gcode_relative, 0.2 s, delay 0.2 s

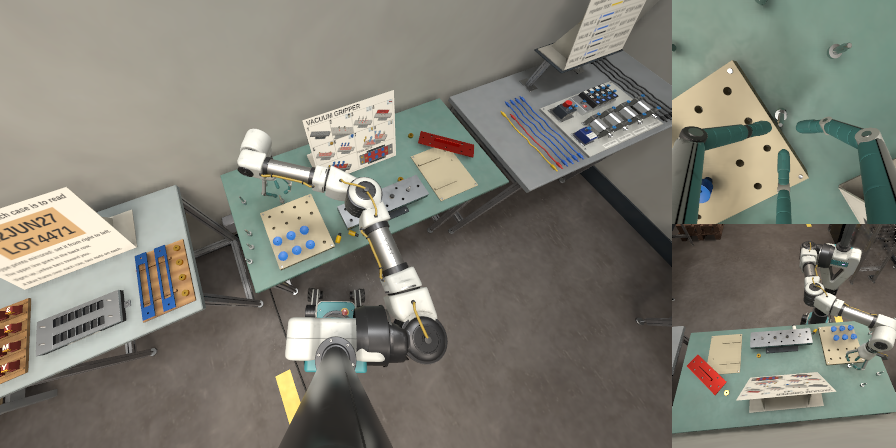R 578 252 103, 0 -1 -100, 81 -59 1, 34, tips 0 -24 199, 20 11 199, -20 11 199. Base. Camera 102 1 957, 36 0 -93, 1 -100 0

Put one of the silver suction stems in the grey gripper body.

G91 G1 X0.3 Y0.4 Z-0.1 A0.0 B0.0 C0.0 S34.2
